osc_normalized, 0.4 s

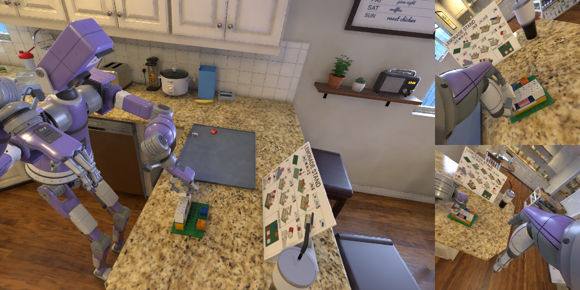R 382 -335 388, 0 0 -100, 100 0 0, 96, tips 15 -12 123, 21 106 124, 4 106 125, -13 107 122. L 564 -96 127, 2 -4 -100, -99 -11 -1, 16, tips 16 -25 107, 18 -67 108, 6 -45 63, -10 -43 56. Base. Camera 781 -641 782, -15 80 -58, 97 24 8

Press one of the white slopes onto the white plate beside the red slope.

[0.000, 0.000, 0.000, 0.000, 0.000, 0.000, -1.00, 0.000, 0.000, 0.000, 0.000, 0.000, 0.000, 0.000, 0.000, 0.000, 0.000, 0.000, 0.000, 0.013, -0.003, -0.061, 0.018, -0.026, 0.030, 0.97, 0.000, 0.000, 0.000, 0.000, 0.000, 0.000, 0.000, 0.000, 0.000, 0.000, 0.000, 0.000, 0.000, 0.000, 0.000]
